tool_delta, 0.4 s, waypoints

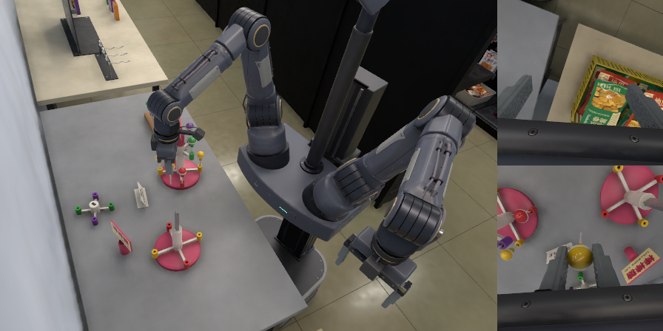R -128 801 731, 3 100 2, 2 2 -100, 27. L 333 674 343, 0 100 0, 68 0 -73, 110. Base. Camera 1068, 10 72 69, 99 -13 0

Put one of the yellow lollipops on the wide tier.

R586587611501501488495 L500500500 B500500500
